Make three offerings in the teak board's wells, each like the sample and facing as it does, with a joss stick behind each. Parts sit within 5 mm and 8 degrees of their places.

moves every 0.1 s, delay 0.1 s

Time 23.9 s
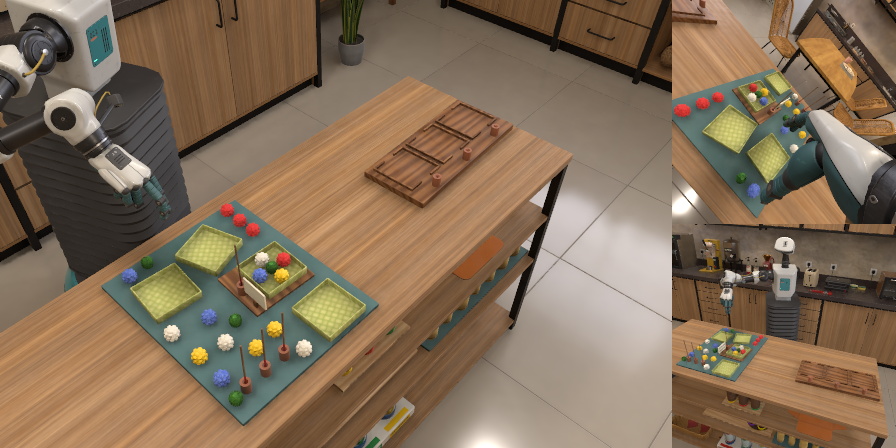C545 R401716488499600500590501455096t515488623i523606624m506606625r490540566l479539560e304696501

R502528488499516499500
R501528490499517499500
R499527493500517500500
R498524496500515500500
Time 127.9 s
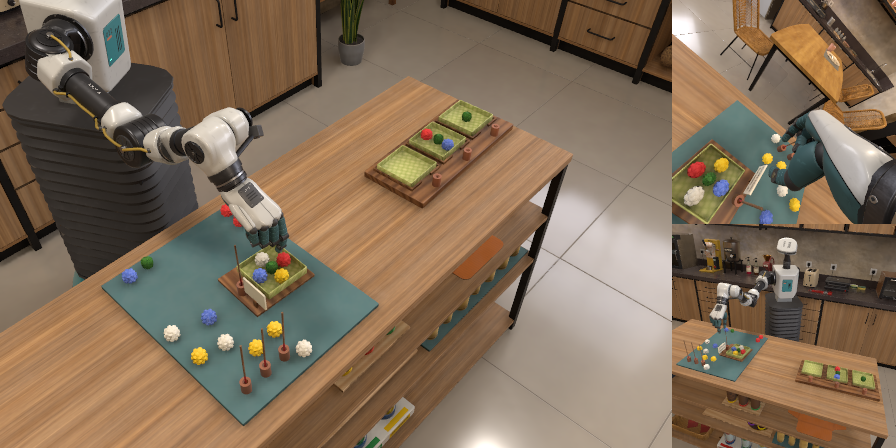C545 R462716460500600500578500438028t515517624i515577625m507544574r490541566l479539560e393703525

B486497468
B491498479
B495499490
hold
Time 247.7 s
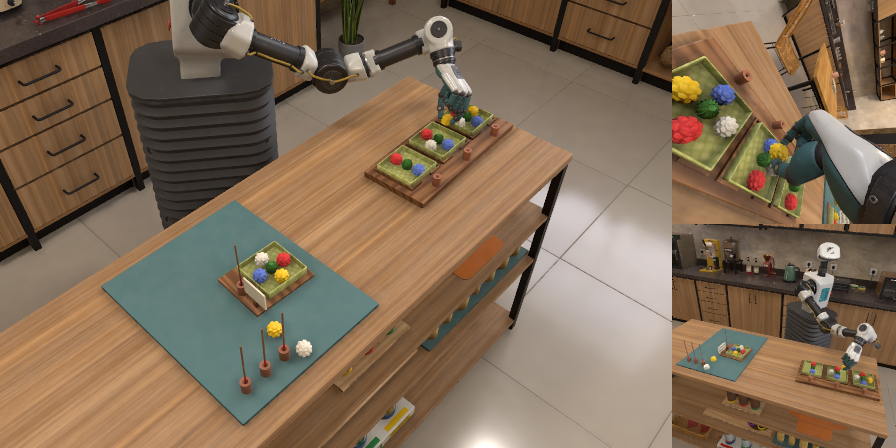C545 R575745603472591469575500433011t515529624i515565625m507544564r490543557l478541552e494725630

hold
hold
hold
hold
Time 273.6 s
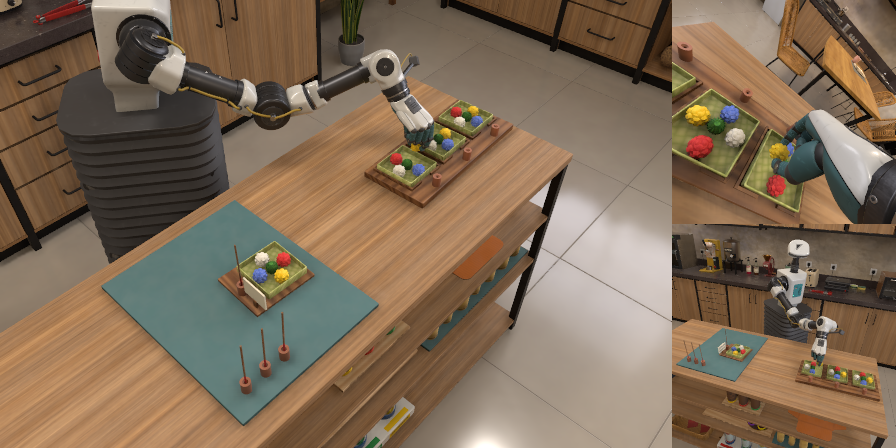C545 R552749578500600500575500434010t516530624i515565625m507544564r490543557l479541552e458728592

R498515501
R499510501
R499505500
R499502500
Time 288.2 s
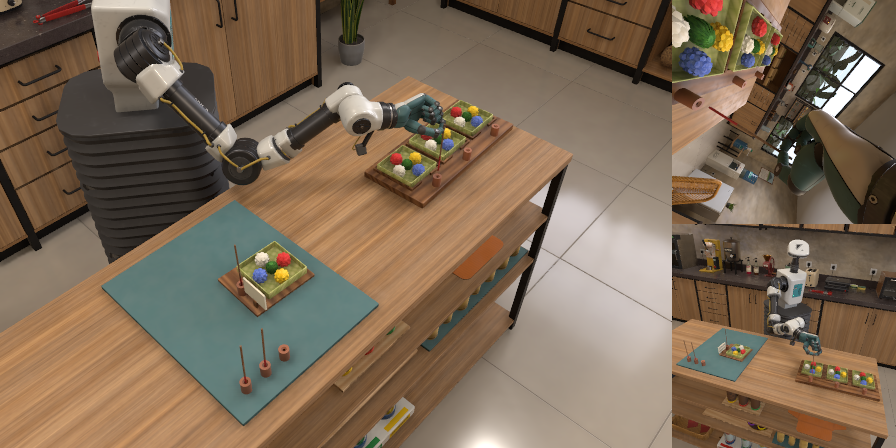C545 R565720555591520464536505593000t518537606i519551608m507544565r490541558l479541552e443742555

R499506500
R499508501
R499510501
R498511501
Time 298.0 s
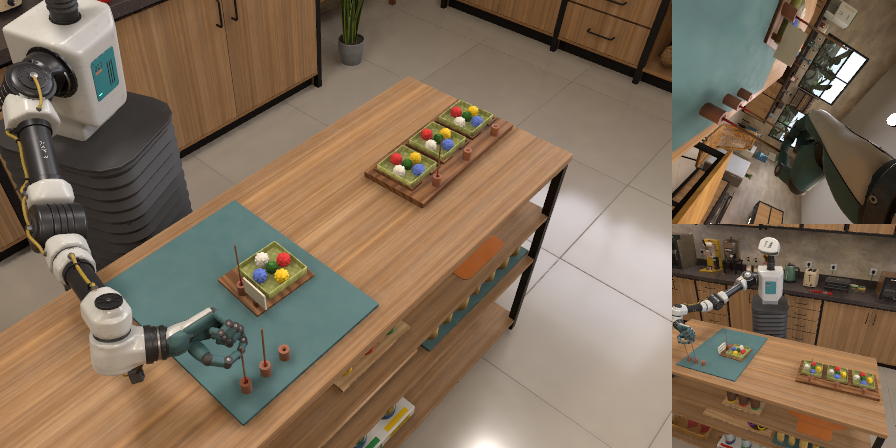C545 R460733410591521464537501593000t517537606i519551608m507544569r490540561l479540555e364713471

hold
Rm500500497l500501498
R498494503
R498488503m500501499r499501499l500501499
R498479502
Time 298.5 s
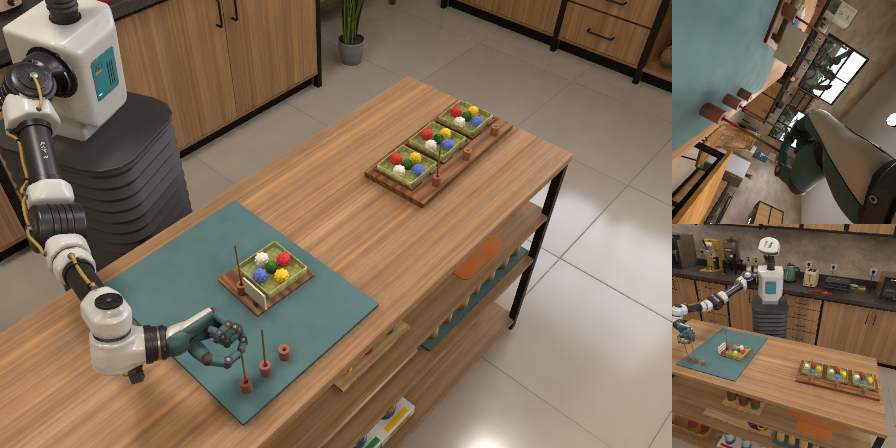C545 R460733410591521464537501593000t517537606i519551608m507544565r490541558l479541552e364713471

R499470502
R499460502
R499451503
R500445503
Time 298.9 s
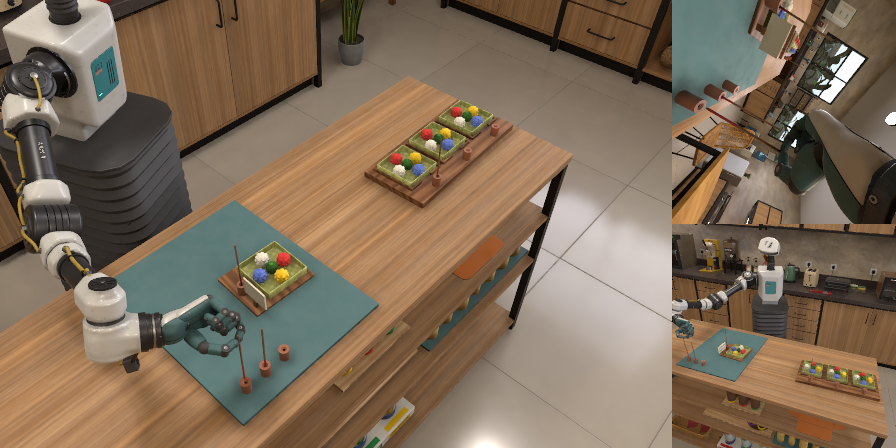C545 R459722410591521464537501593000t517537606i519551608m507545565r490542557l478541552e362712470

R502442502
R514447503500504499500
R533460506500510499500
R543474514500514500500
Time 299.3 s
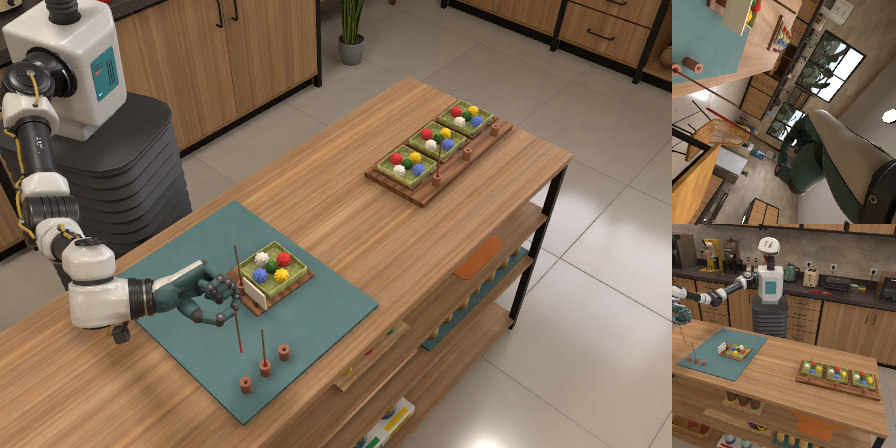C545 R462700410590521462538500592000t517537606i519551608m507545565r490542557l478541552e365706469

R541481524500516500500
R530488531500515500500
R519492535500513499500
R510494533500510499500
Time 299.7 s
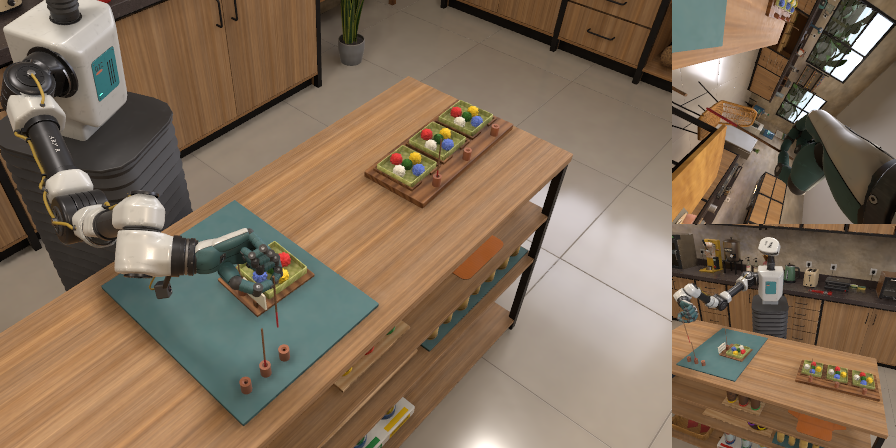C545 R478692418581521445556500583000t517537606i519551608m507545565r490542557l478541552e376712476

R505496528500508499500
R502497518500505499500
hold
hold
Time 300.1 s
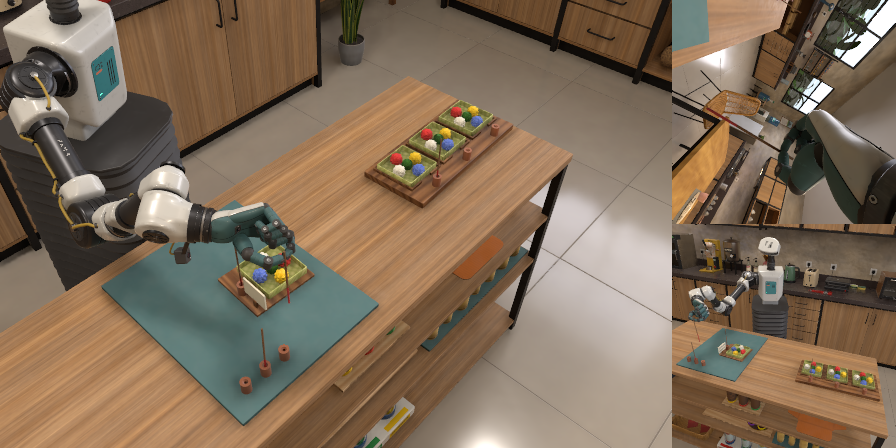C545 R480691428574520436566499575000t517537606i519551608m507545565r490542557l478541552e379721483

hold
hold
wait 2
R500498501
hold
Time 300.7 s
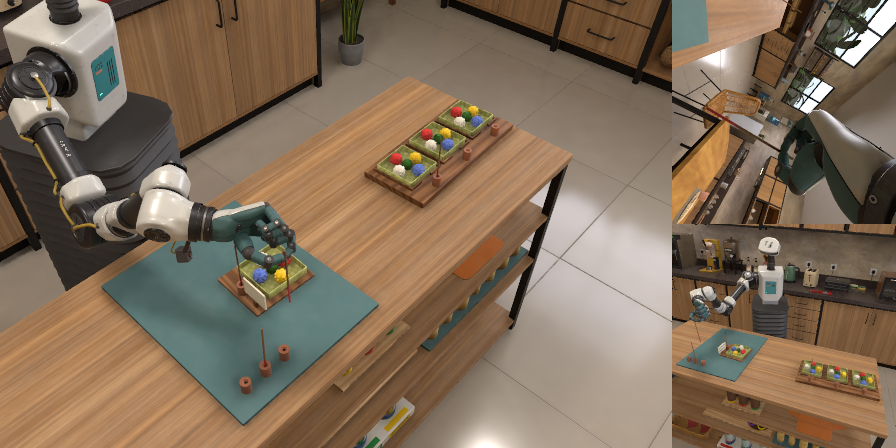C545 R481691428574520436566499575000t517537606i519551608m507545565r490542557l478541552e379721483

hold
hold
B501502502
B506509510
B512519521
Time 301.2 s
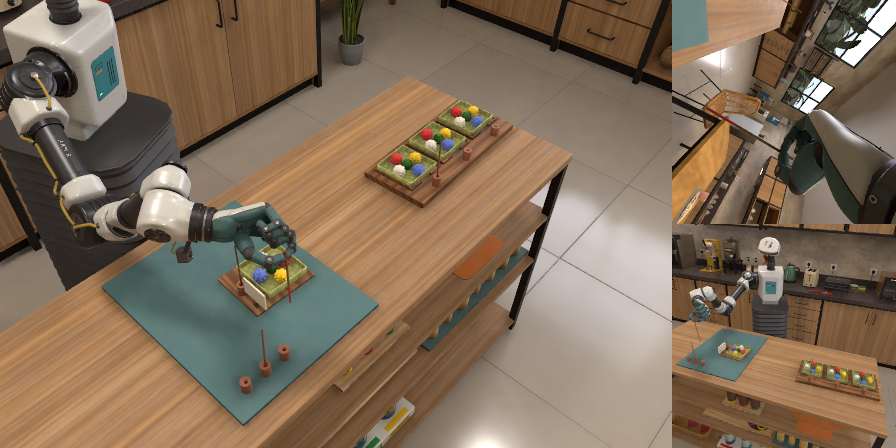C545 R481691428574520436566499575000t517537606i519551608m507545565r490542557l478541552e379721483

B518529532
B523539543
B527547551
B531553558
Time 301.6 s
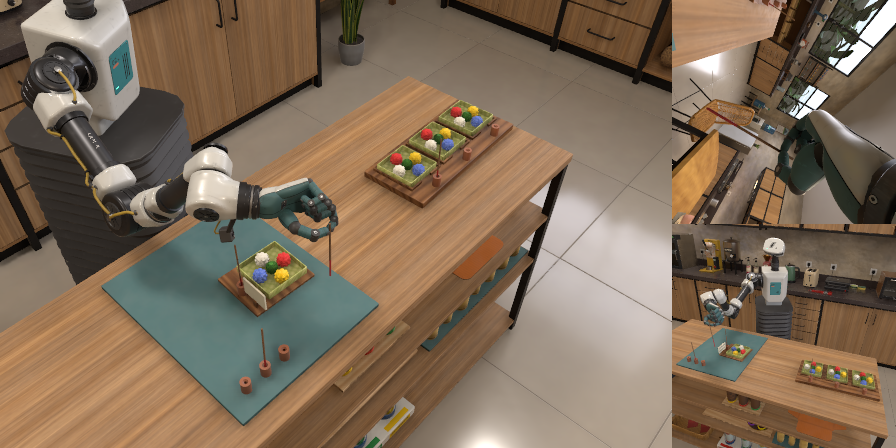C545 R504691448579520442559499581000t517537606i519551608m507545565r490542557l478541552e399721495

B532556562
B534560566
B534561567
B533558564
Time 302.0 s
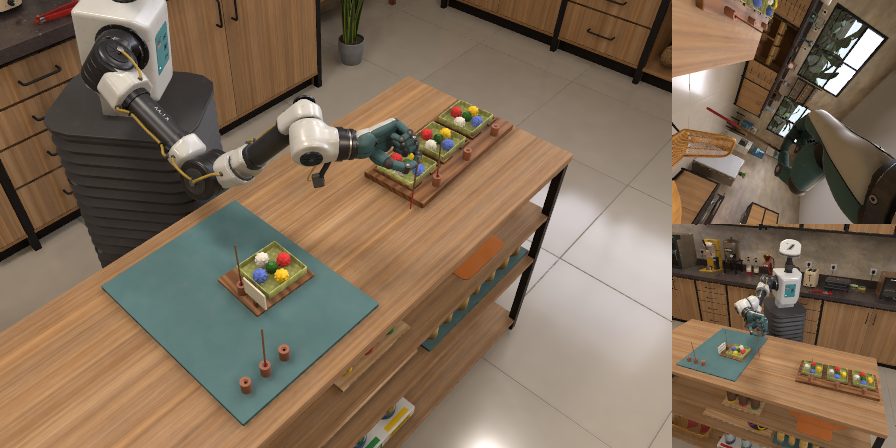C545 R547692497588521457544499590000t517537606i519551608m507545565r490542557l478541552e434721524

B531555561
B529549554
B525543548
B520534538
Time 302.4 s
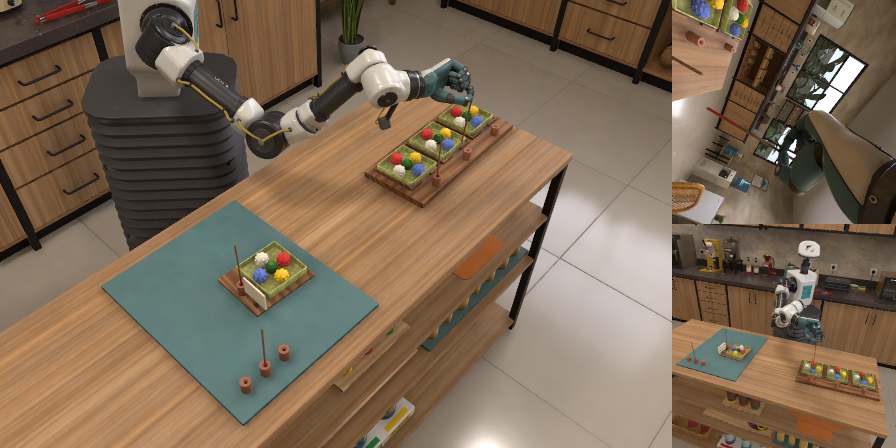C545 R580691553594521473527499596000t517537606i519551608m507545565r490542557l478541552e464721559

B515526528
B510516517
hold
hold
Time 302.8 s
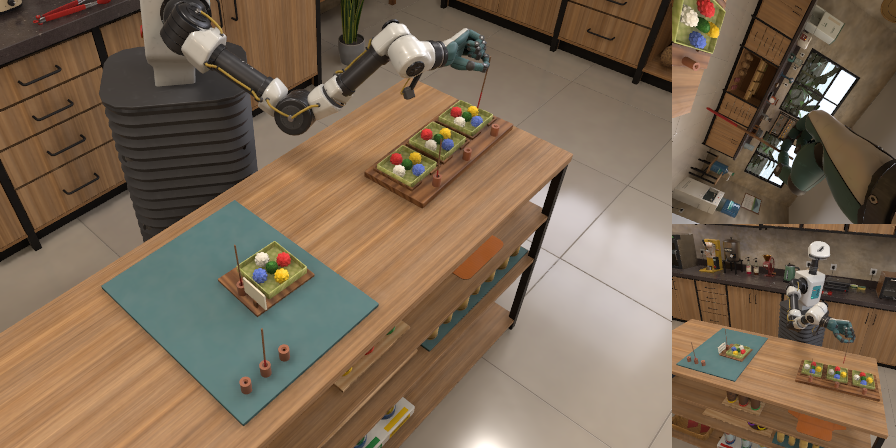C545 R592691582596520482519500598000t517537606i519551608m507545565r490542557l478541552e476721577

hold
hold
hold
hold
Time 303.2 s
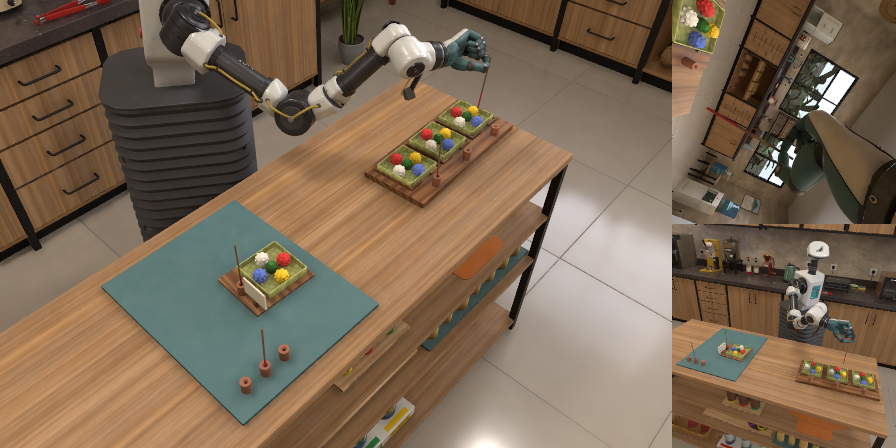C545 R592691581596520482519499598000t517537606i519551608m507545565r490542557l478541552e476721578

hold
hold
R495508499
R493519498499501500500
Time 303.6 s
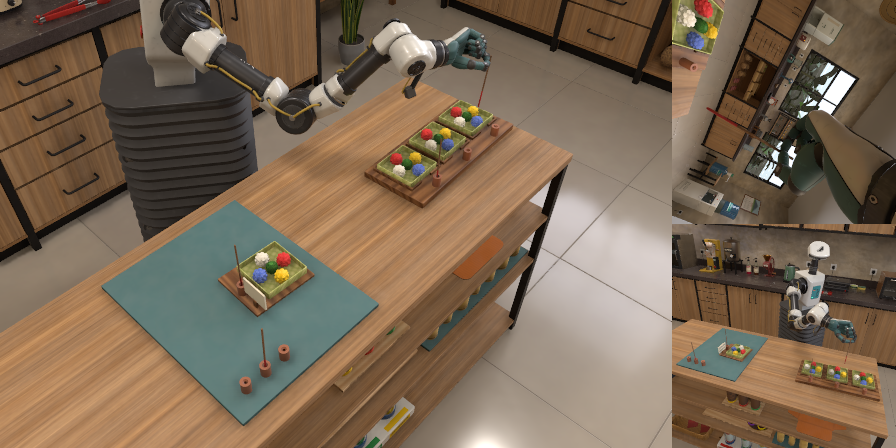C545 R592691582596520482519499598000t517537606i519551608m507545565r490542557l478541552e477721578

R494532499
R496538500
R498542501
R499538501500500500500
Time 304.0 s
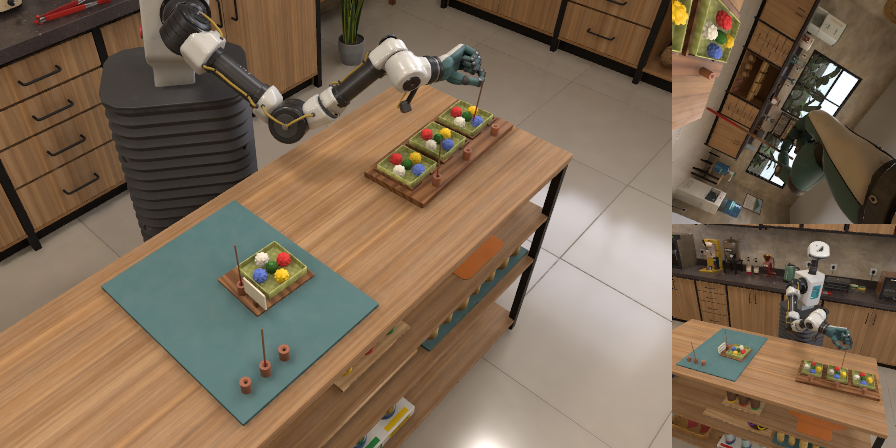C545 R591704581596521481520500598000t517537606i519551608m507545565r490542557l478541552e471728576

R499530501
R498522501
R498513501
R499506501
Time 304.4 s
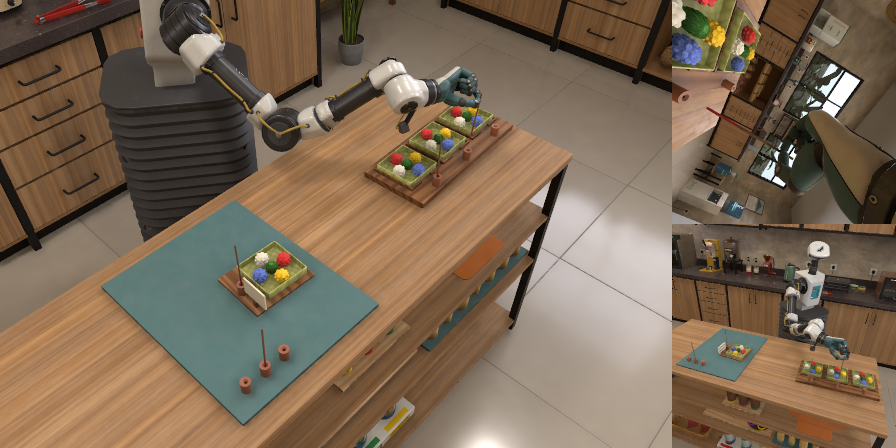C545 R591717581596521481520500598000t517537606i519551608m507545565r490542557l478541552e467733576

R499501501
hold
hold
hold
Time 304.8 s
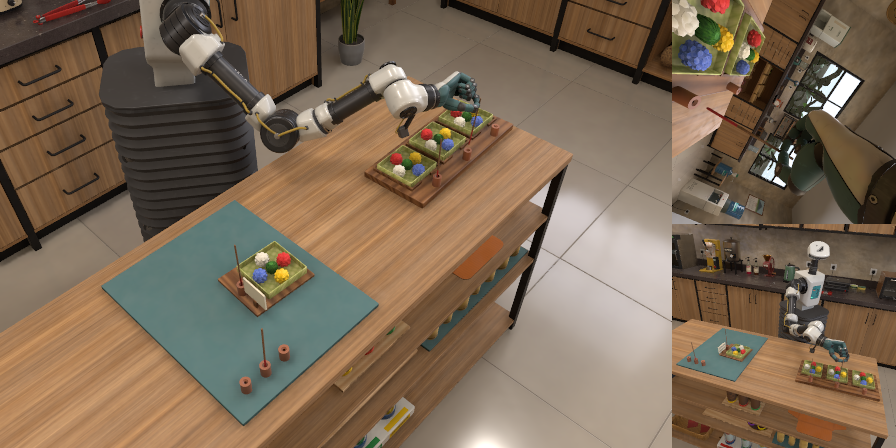C545 R591720581596521481520500598000t517537606i519551608m507545565r490542557l478541552e466734576

R494503502499500497500
R490508503497500494500
R491511502497500495500
R496509501
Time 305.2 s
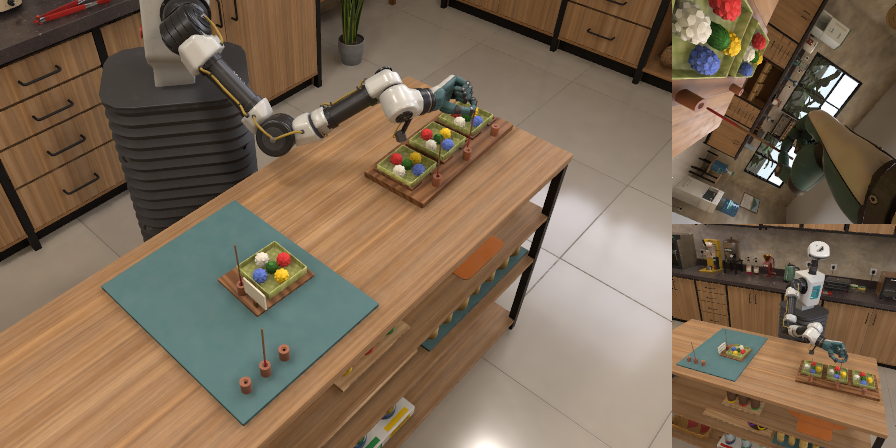C545 R588722582597516480520501598000t517537606i519551608m507545565r490542557l478541552e463737575

R499510501t501504499i501495497r500501500
R499511501
R498511501
R498510501
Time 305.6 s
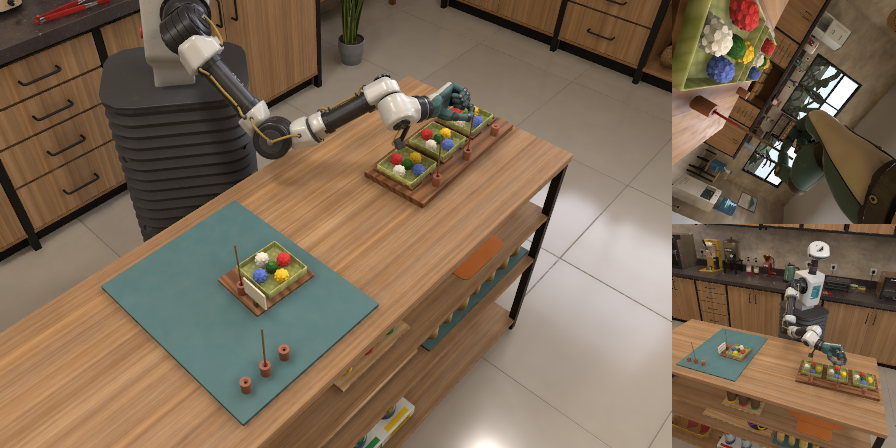C545 R588727582597515480520502598000t518537607i519551608m507545565r490542557l478541552e461739575

R499507501
R499504501
hold
hold
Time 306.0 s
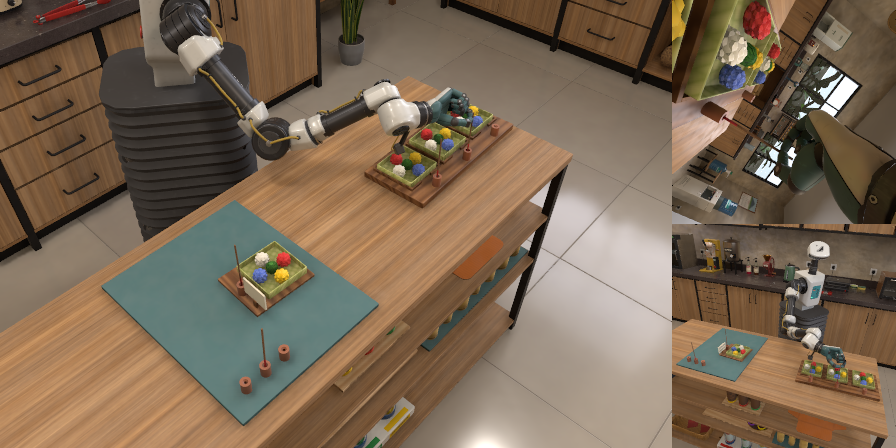C545 R588731582597515480520502598000t518537607i519551608m507545565r490543557l478541552e460740575

hold
R499499501t500502499i500498499
Rt501500500i500499500
Rt500498500i500502500
Rt500495500i499504500
R499494501t499490500i498513500m500500502r500500502l500500502
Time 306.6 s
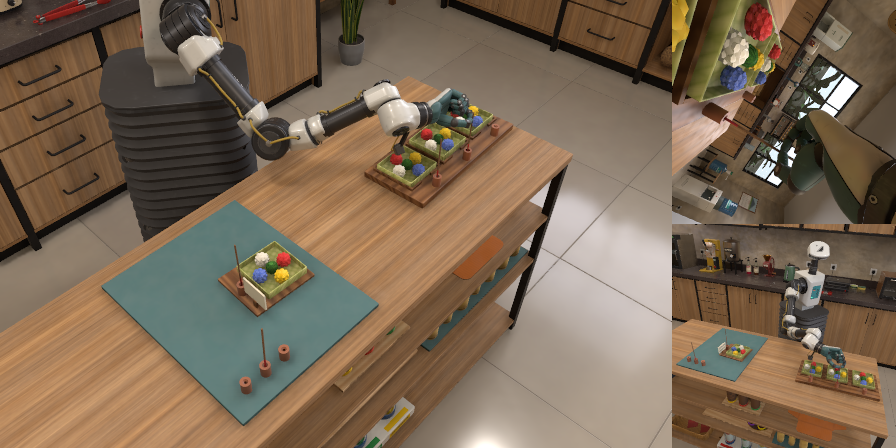C545 R588731582597515480520502598000t518536607i519551608m507545565r490543557l478541552e460740575

R498489501i498514500m500498504r500500503
R498478501t500495500m500499503r500498506l501497503
R498470500m499500506l501498503
R499459498m499500506r500500502
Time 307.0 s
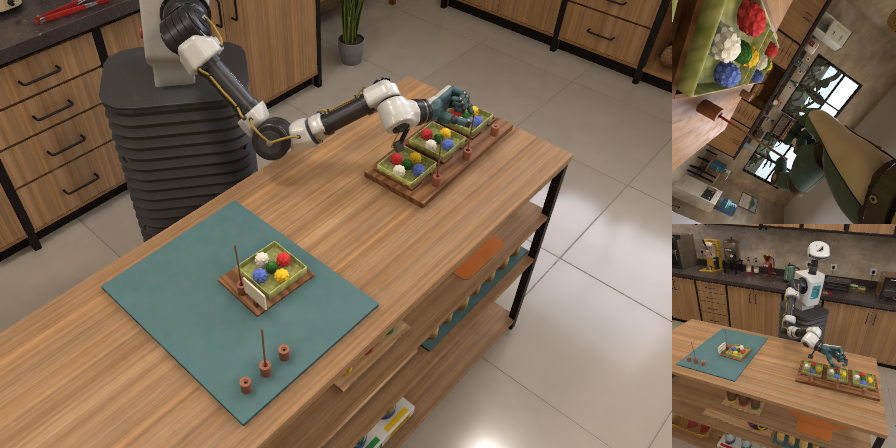C545 R588728582597515480520502598012t517527607i517566608m507543568r490542561l478540554e461739575

R498455493501500501500r500500502l500500502
R496460480501500502500m500500502r500500502
R494472467502500503500l500500502
R494483465502500504500
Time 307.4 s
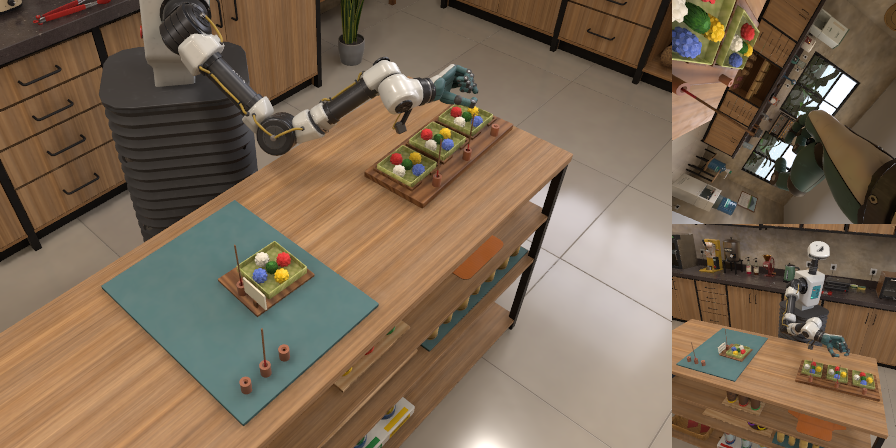C545 R588711578597516480520501598013t518527607i517567608m506543574r490541565l478539557e465733571

R495491472502500503500r500499501l501500502
R497495485
hold
hold
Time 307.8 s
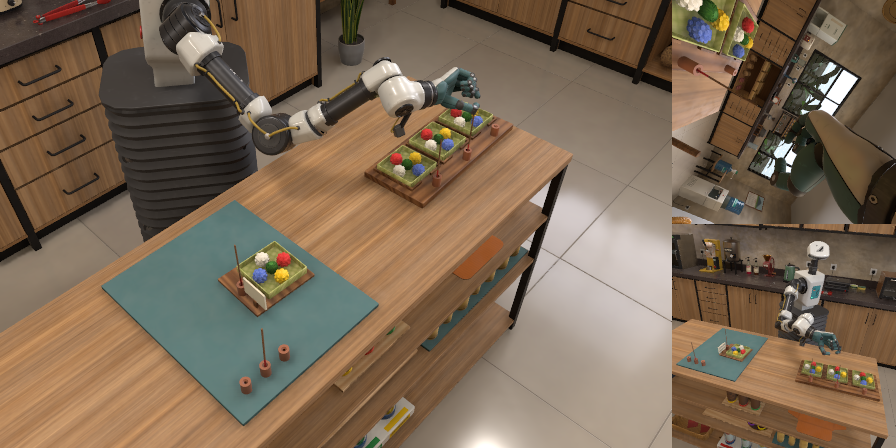C545 R586708566596521481520499598013t518527607i517567608m506543574r490540566l479539560e464726562

hold
R498498501
B498497497
B495493492
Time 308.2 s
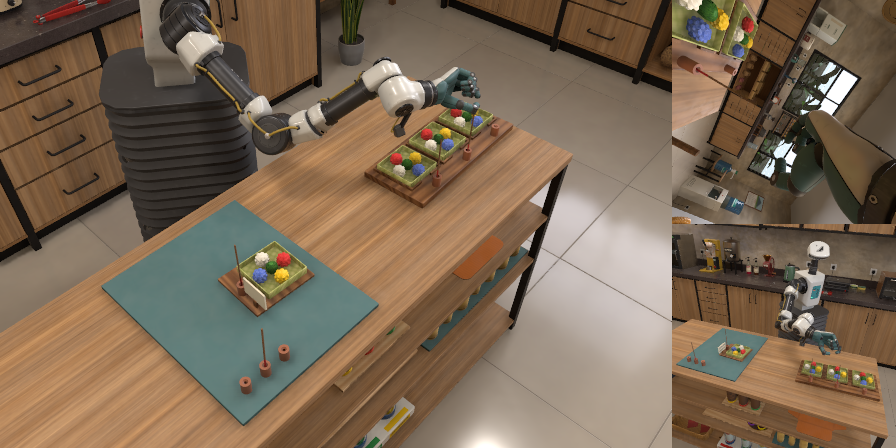C545 R586707566596520481520499598013t518527607i517567608m506543574r490540566l479539560e464726562

B492488486
B489483480
B485478475
B481474470
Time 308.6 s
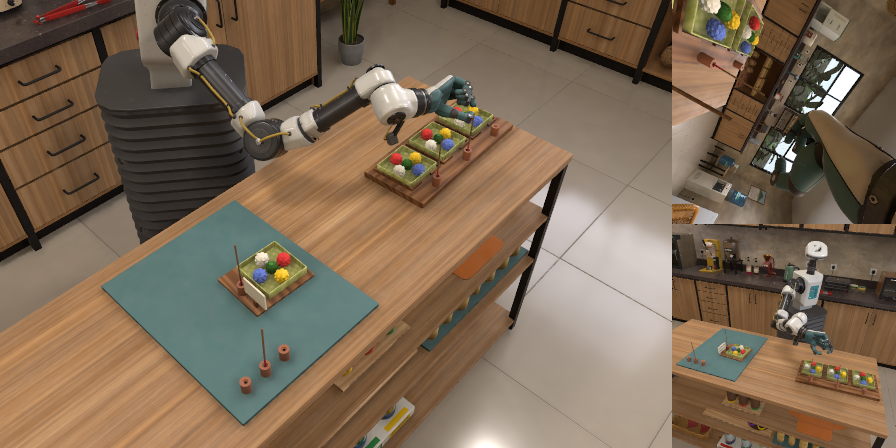C545 R580707554595520477523500597013t518527607i517567608m506543574r490540566l479539560e458726554

B479471465
B477468461
B475465458
B473463456
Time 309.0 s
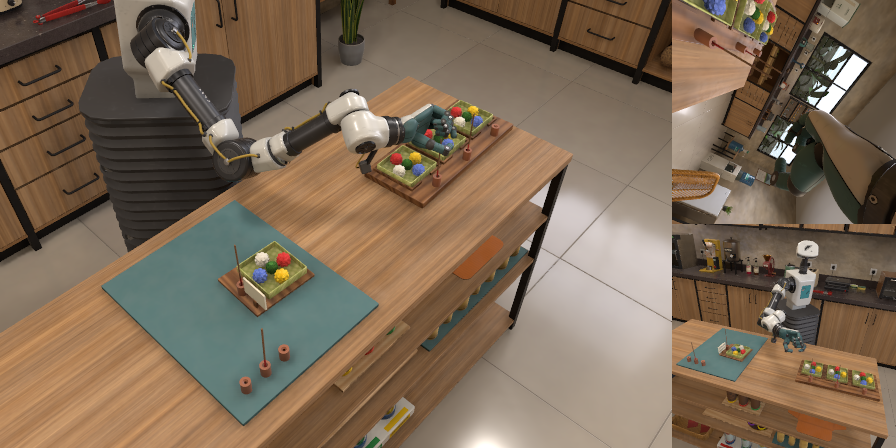C545 R563707523593520468533499594013t518527607i517567608m506543574r490540566l479539560e441726535

B472462455
B471461453
B471461452
B471461453
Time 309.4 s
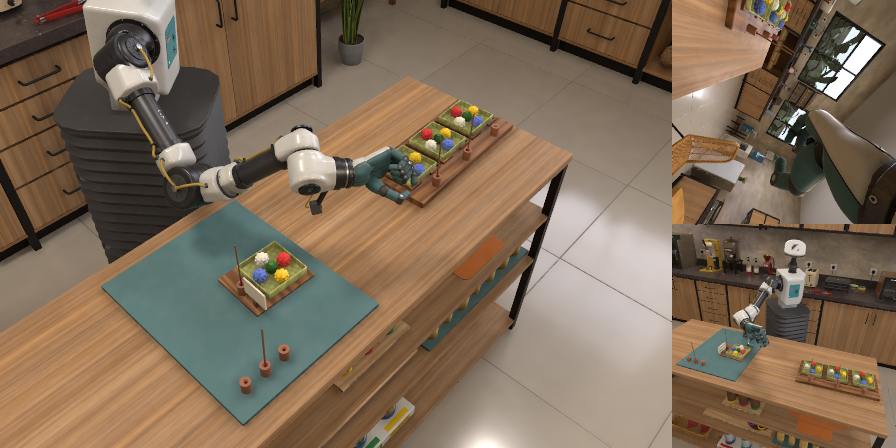C545 R536708484588520456545499589013t518527607i517567608m506543574r490540566l479539560e417726513

B472462454
B474464457
B476467460
B478469463
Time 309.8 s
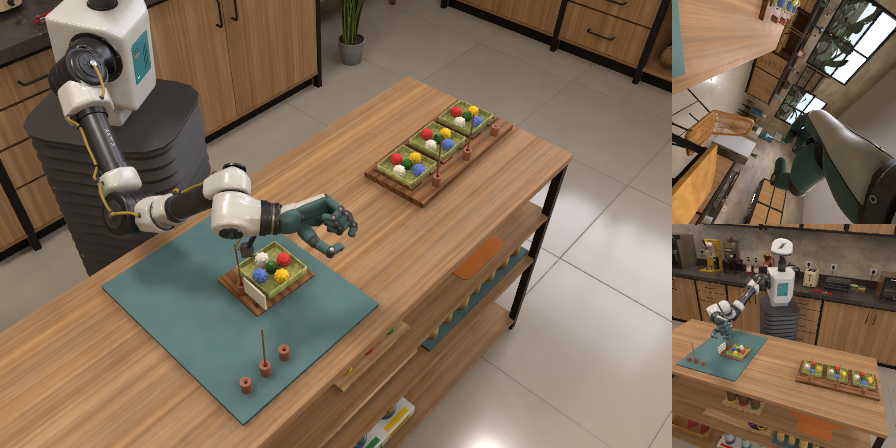C545 R503707449581520445556499583013t518527607i517567608m506543574r490540566l479539560e389726493

B480472467
B483476472
B486481477
B490486483
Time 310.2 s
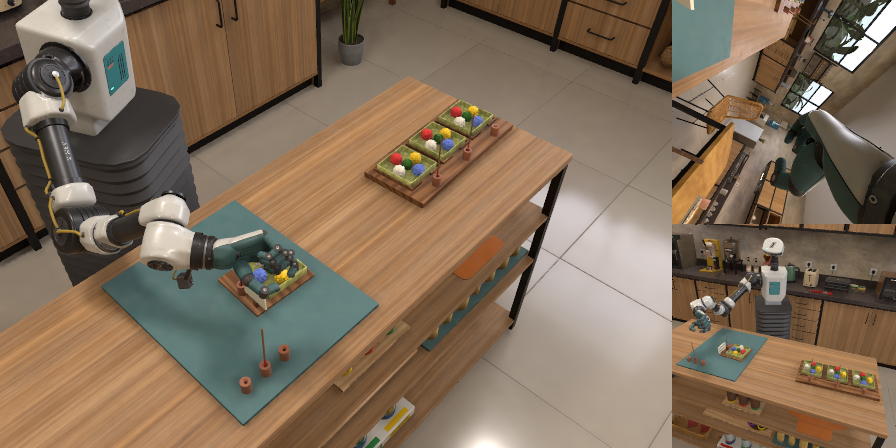C545 R476707426575520437564499577013t518527607i517567608m506543574r490540566l479539560e367726482

B494491489
B497495495
R500499502500500501500
hold
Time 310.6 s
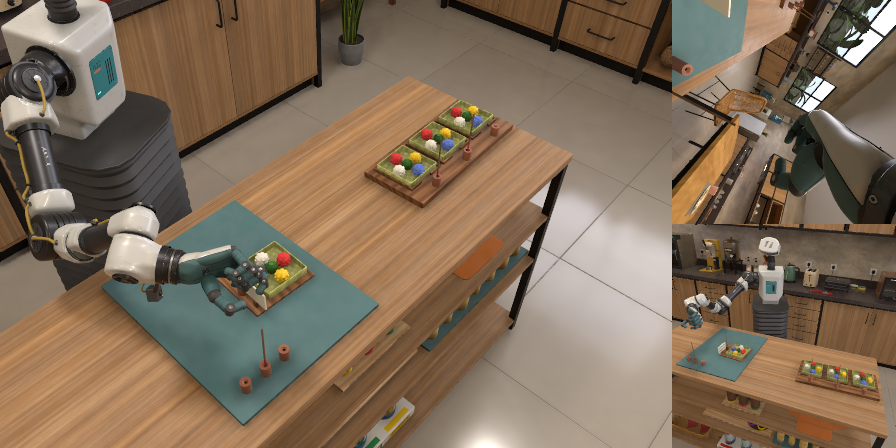C545 R466707418573520435567499574013t518527607i517567608m506543574r490540566l479539560e359726478

R499498501
hold
hold
hold
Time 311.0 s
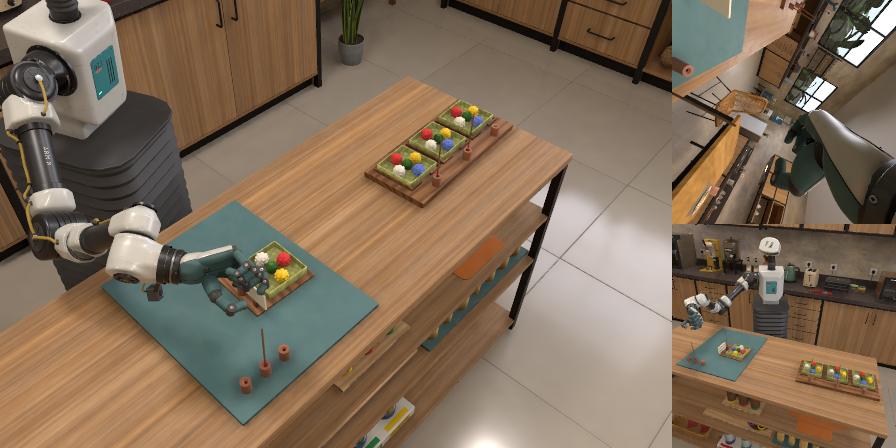C545 R466708419573521435567500574013t518527607i517567608m506543574r490540566l479539560e359726478

hold
R503508502
R507518503500499500500
R506529503
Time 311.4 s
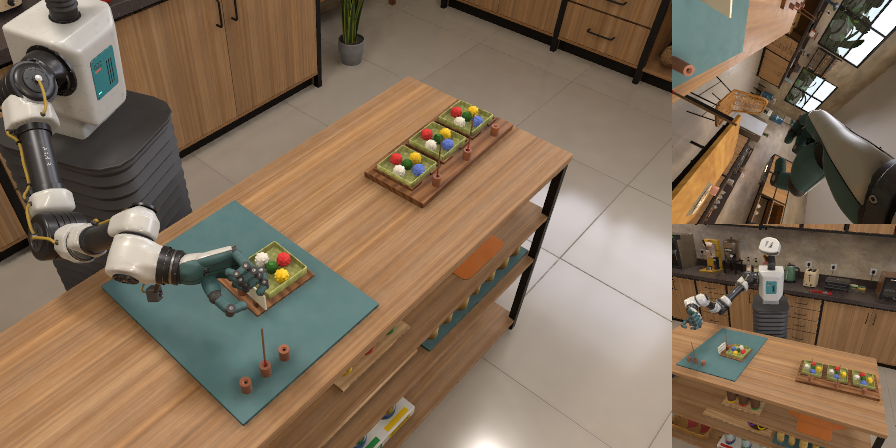C545 R466709418573521435567500574013t518527607i517567608m506543574r490540566l479539560e359727478

R503532502
R500529501499500500500
R499521502
R499513502
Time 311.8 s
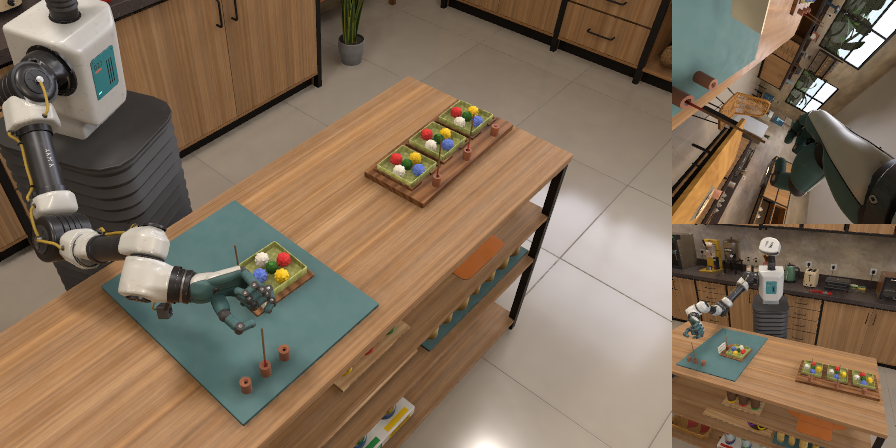C545 R468722419573521435566500575013t518527607i517567608m506543574r490540566l479539560e359730481

R499507502
hold
hold
hold
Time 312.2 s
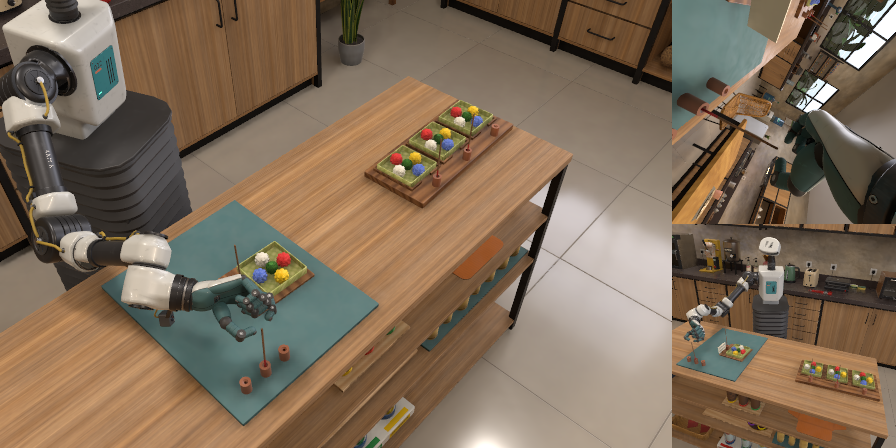C545 R468726419573521435566500575013t518527607i517567608m506543574r490540566l479539560e358732481

R499508502t500505500i501495500
R499517501
R499518501501500500500i501494500
R499510502t500502500i501494500
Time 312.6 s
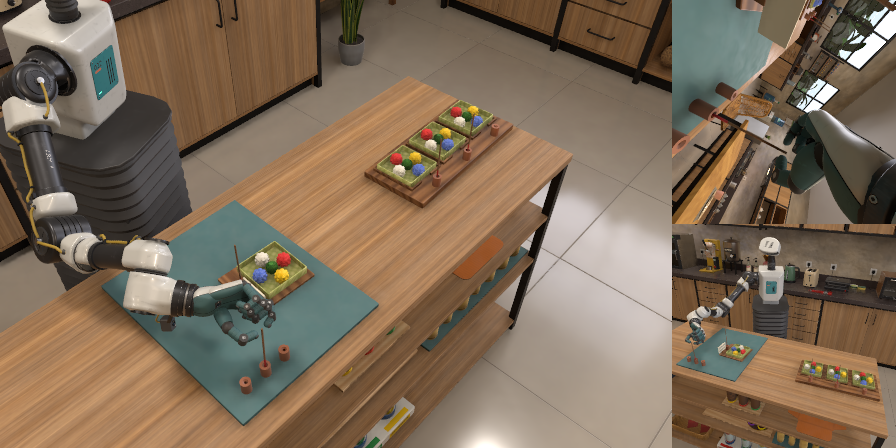C545 R468731419573521435566500575007t518531607i518563608m506543574r490540566l479539560e357733482

R499504502i500494500
Rt499502499i500494499
Rt500503499i501494499
Rt500504500i501495500
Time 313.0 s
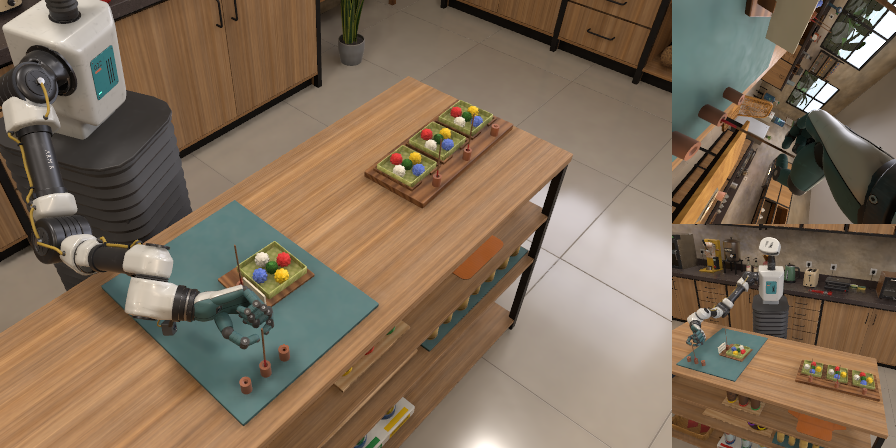C545 R468734419573521435566499575001t517533606i519556608m506543574r490540566l479539560e357734482

Ri500496500
Rt500503500i500498500
Rt500503500
Rt500504500
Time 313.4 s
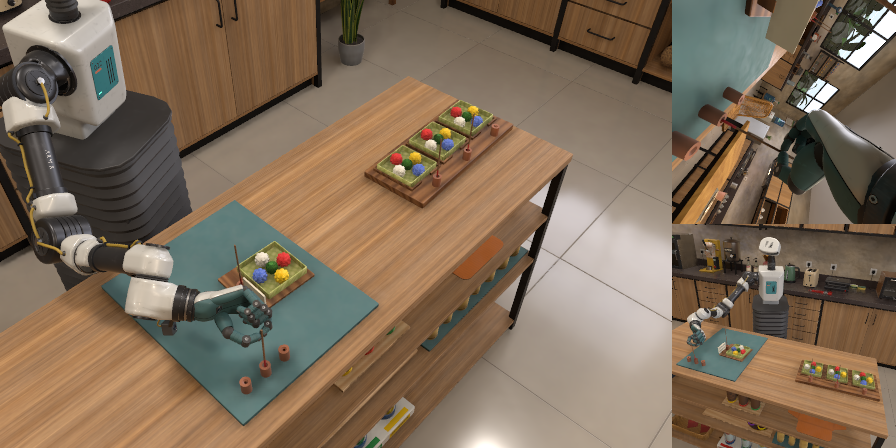C545 R468734419573521435566499575000t518537607i519552608m506543574r490540566l479539560e357733482

Rt500500499
Rt500502498i500496498m500500499r500500499l500500499
R500497502t500503498i501495497m500500497r500500497l500500497
R500492502m500500497l501500497
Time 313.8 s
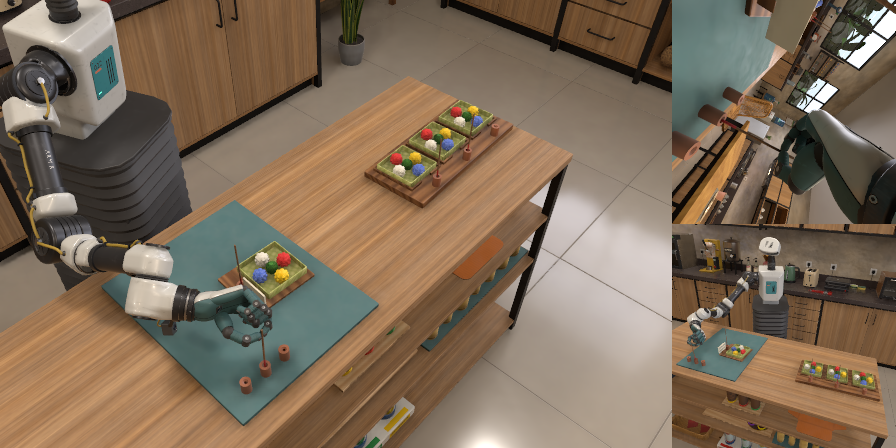C545 R468734419573521435566499575000t518538606i519552608m506543573r490540566l479539559e357733482

R500484502m500500497r500500497
R499474501m500500497r500500497l501501497
R499465501t501504498m500500497
R499455502m500500497r500500497l500500498
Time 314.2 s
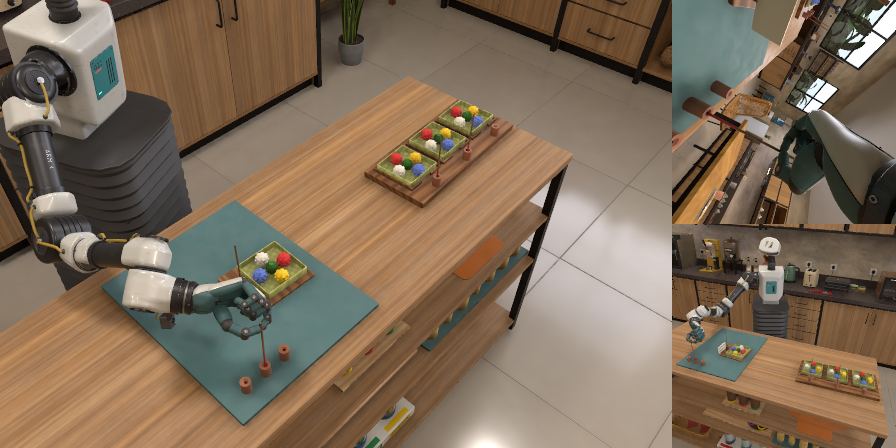C545 R468726419573521436566499575000t517538607i520551608m506544569r490540562l479539555e358732481

R499447502m500500497r500501497l500501498
R499441501
R499440501m500501498
R499442502
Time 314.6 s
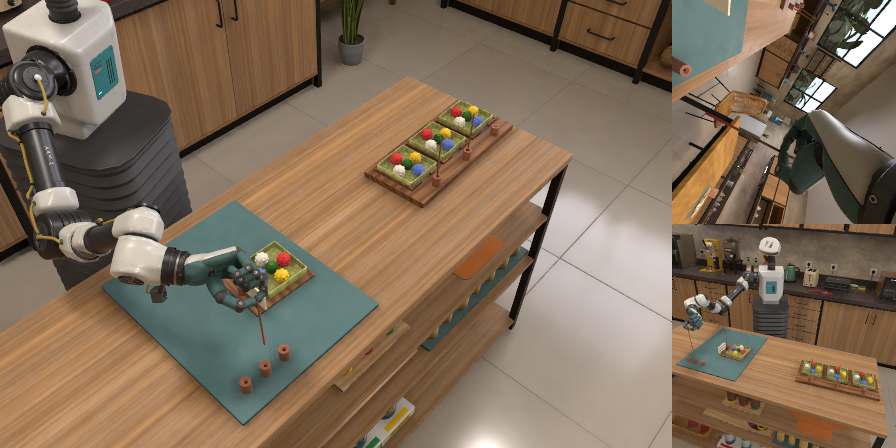C545 R468705419573521436566500575000t518538607i520551608m506544566r490541559l479541553e361726478

R500446502r500501499l500501499
R500454502
R499467502
R499482501
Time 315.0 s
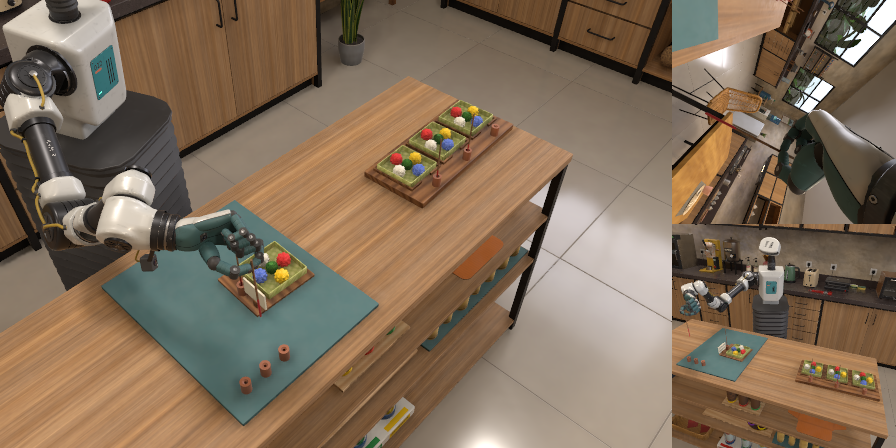C545 R468685419573521436566500575000t518538607i520551608m506545565r490541558l478541552e369717476

R499492501
hold
hold
B501501503
B504504510
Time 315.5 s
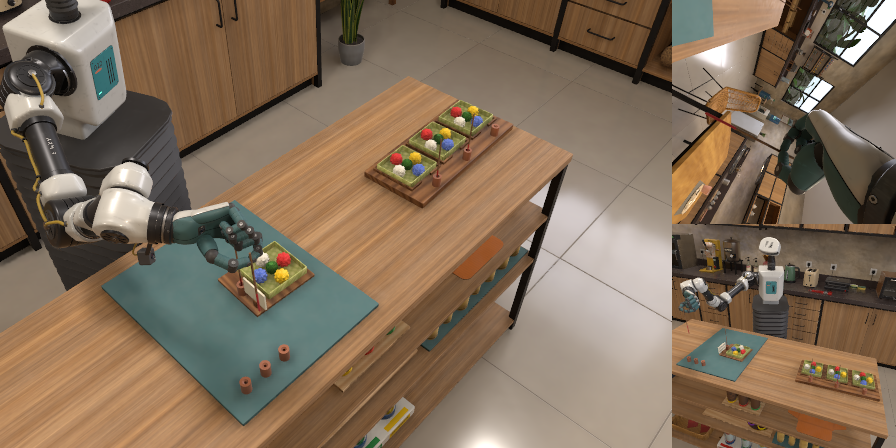C545 R468683419573521436566499575000t518538607i520551608m506545565r490541558l478542552e370714476

B509508522
B513513534
B517518545
B521523555
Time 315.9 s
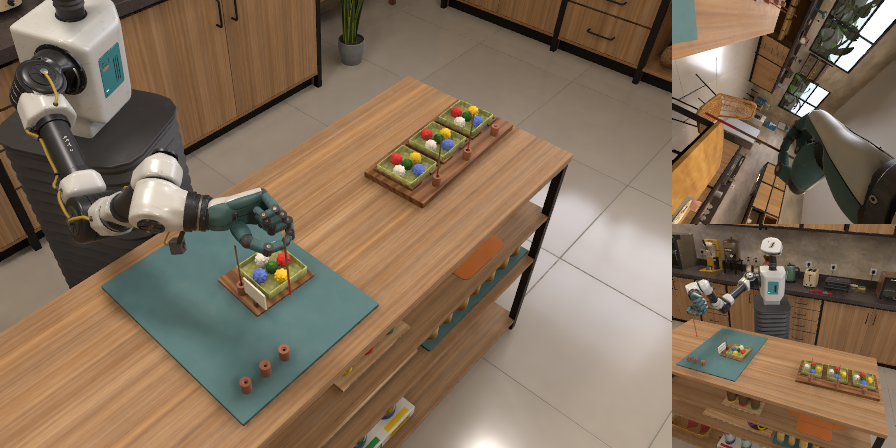C545 R485683430578521441560499580000t518538607i520551608m506545565r490541558l478542552e381714480

B524526563
B526528570
B528530576
B529532580
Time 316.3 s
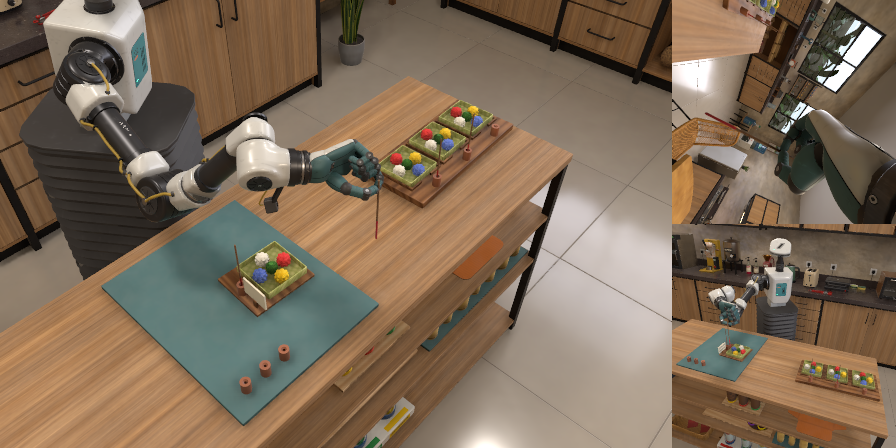C545 R526683467588521457544499590000t518538607i520551608m506545565r490541558l478542552e412714495

B530533582
B529533582
B529532579
B528531576
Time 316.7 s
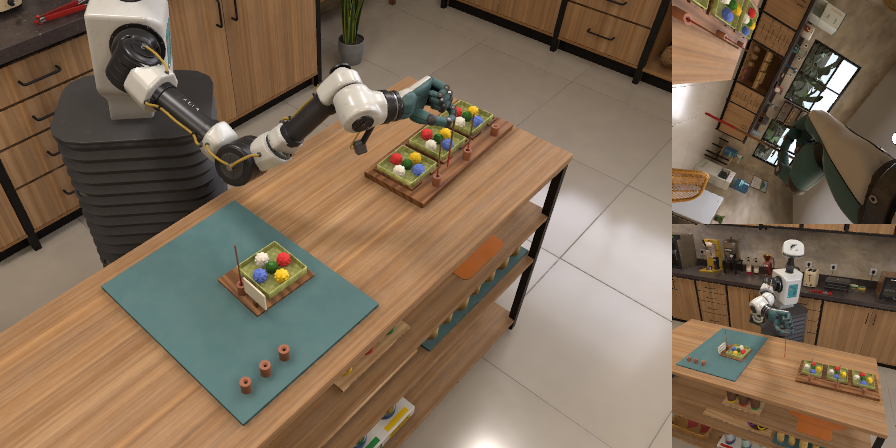C545 R566683523595521479522500598000t518538607i520551608m506545565r490541558l478542552e448714523

B526529570
B523526564
B520522556
B517517545
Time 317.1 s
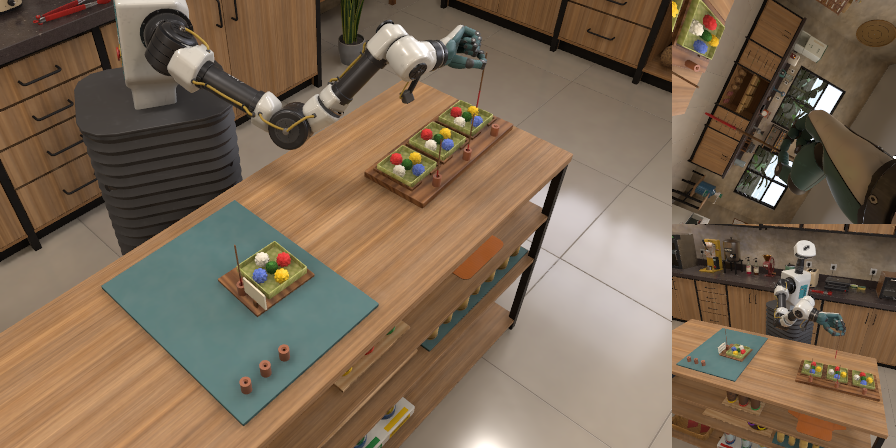C545 R588683577598521498502500600000t518538606i520551608m506545565r490541558l478542552e474714554

B513513534
B509509523
B504504511
hold
